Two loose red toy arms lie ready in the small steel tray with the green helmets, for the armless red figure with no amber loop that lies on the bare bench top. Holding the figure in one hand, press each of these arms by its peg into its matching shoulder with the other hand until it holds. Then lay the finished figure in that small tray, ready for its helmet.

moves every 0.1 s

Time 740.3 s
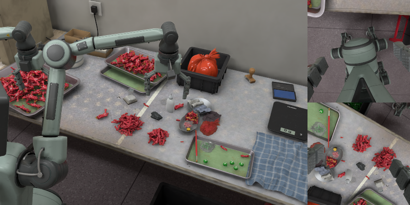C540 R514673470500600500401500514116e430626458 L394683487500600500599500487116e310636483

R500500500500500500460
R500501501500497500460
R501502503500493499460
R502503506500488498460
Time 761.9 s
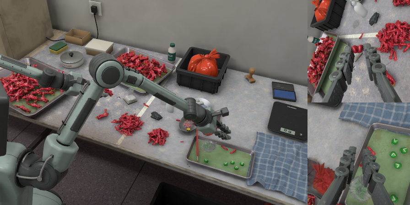C540 R575721470568570522490539409013e468626438 L450703514577552537506551414020e331628474

R505504498494489488500
R505506498495489489500
R506508498495488489500
R507508498495487489500
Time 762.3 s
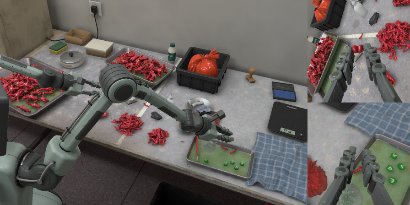C540 R577723469575559530513531406013e478626423 L450703514577552536506551414020e331628474

R507510498496487490500
R507511497496487491500e523515469
R507511497496486492500e519515475
R507511498496486492500e518516476
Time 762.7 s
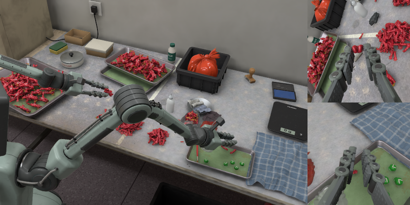C540 R580728468575551542536522409013e488633409 L450703514577552536506551414020e331628474

R507511498495485493500e515515483
R506511498494485494500e510512492
R505511498494485495500e508510496
R504510498493485495500e507509496
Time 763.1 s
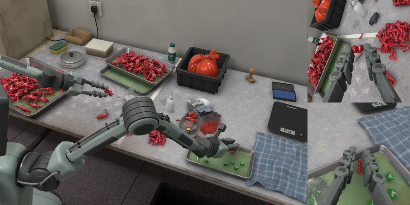C540 R583733467568549554557510419013e493638404 L450703514577552537506551414020e331628474

R503509498492486496500e506508497
R502507499493488497500e505506498
R501505499495491498500e503504500
R501503499497495499500
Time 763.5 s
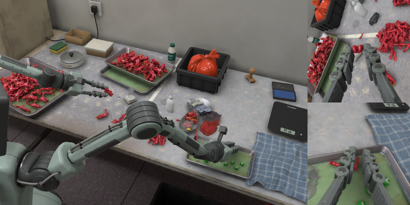C540 R584736467561551560570500428013e495641403 L450703514577552537506551414020e331628474

hold
hold
hold
R499503500e500500507
R499506500500501500500e500501512
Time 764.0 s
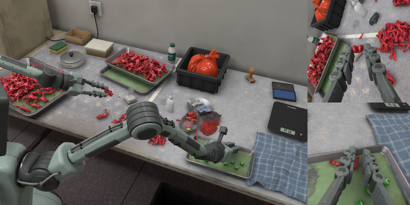C540 R584736467561552560570500429013e496641404 L450703514577552537506551414020e331628474

R500508501e501502512
R500508500e501503511
R500507500e501503511
R500506500e500502510
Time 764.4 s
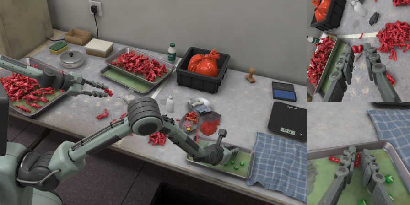C540 R584740467562552560570500428013e496643409 L450703514577552537506551414020e331628474

Re500501506
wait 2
R500501500500500500494
R500501500500500500494
R500501500500500500494
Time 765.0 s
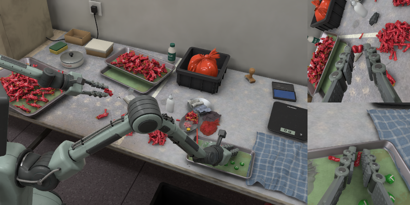C540 R584740467562551560570500428013e496643410 L450703514577552537506551414020e331628474

hold
hold
R500501500500500500491
hold
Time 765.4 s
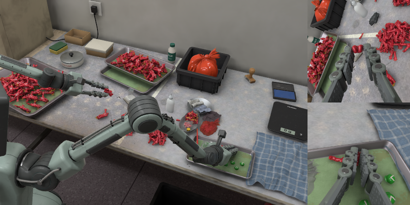C540 R584740467562551560570500428006e496643411 L450703514577552537506551414020e331628474

hold
hold
hold
R500495500e497496502 L500500501500504499500
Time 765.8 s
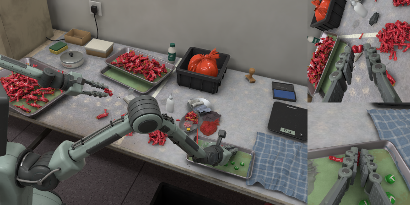C540 R584740467562551560570500428005e496643411 L450703514578552536505551414020e331628474

R500489500499499500500e493491505 L499500502499509499500
R498482502496496500500e490487507 L499500504498513498500
R497481502493494499500e487485511 L499501504497516497500
R496484503490491498500e486487520 L498501505497517496500
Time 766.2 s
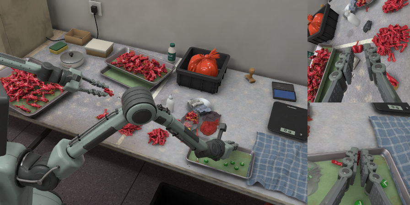C540 R583733467558555560574494433005e492638414 L449703515585550517489549413020e326633479

R495488503488488498500e484491531 L498501505497517495500
R494490504487487498500e483495539 L499501506498517495500
R492491505487487498500e483497535 L499502507498517495500
R489490506487487499500e485496525 L499502507498516495500
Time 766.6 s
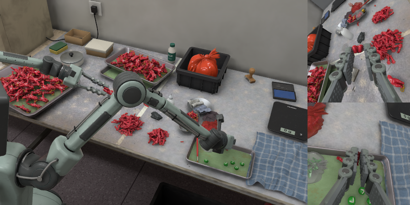C540 R579728469548565558585480452005e485635428 L449704518590544492470547417020e323642487

R487490507488486499500 L499501505498516495500
R486490507488486498500 L500501505498516494500
R484491508489485498500 L500502505498516493500
R482490510490485499500 L500502505497516493500
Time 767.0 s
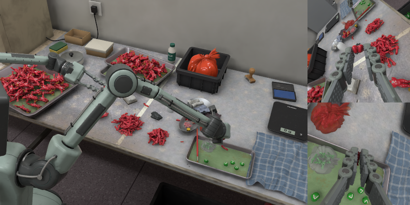C540 R573724473537574555593471476005e478633436 L448704521588535468454548425020e327654494

R481490510490485499500 L500501504497516493500
R479490511490485499500 L500501503498513494500
R478491511490484499500e487496510 L500501501499509496500
R477491511491484500500e488495507 L500500500499505498500
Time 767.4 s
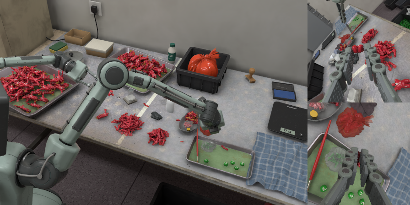C540 R563720477526582551595468504005e472631442 L448705522583527452445550433020e334666498

R475491512492483500500
R474491513493483500500
R473491513493483500500
R472492514493483501500e486496507
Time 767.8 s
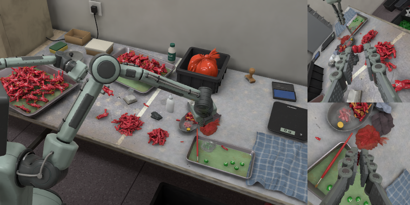C540 R551716483513588546590470531005e465630447 L448705522583527451445549433020e335667498

R471492514494483501500e487496505
R471492514494483501500e487496505
R470492514494482501500
R469492515495482501500
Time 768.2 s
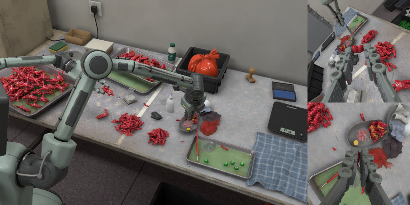C540 R538712489501592539578475557005e459628449 L448705522583527451445549433020e335667498

R469493515496482502500
R469493515496482503500e491497502
R469493515497482503500e492497500
R469493514498482502500e492498501
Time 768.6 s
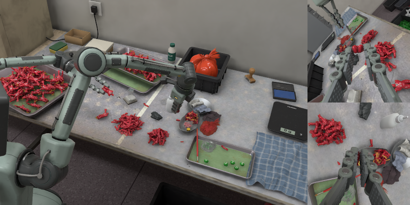C540 R524709496488594533560481577005e454627451 L448705522583527451445549433020e335667498

R469494515498482503500e492499503
R469494514498482503500e492501507 L500500500
R469495513498482503500e489505512
R469496514499482504500e489507514
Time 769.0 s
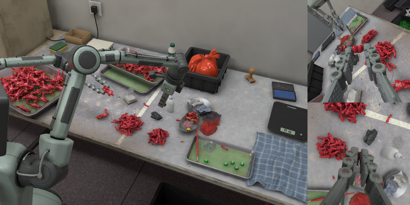C540 R510706502476594525537485592005e449627454 L448705522583527451445549433020e335667498

R471496514500482504500e490509515
R471497513500482505500e492507511
R471497513500482505500e495505507
R473497512501483505500e494507510
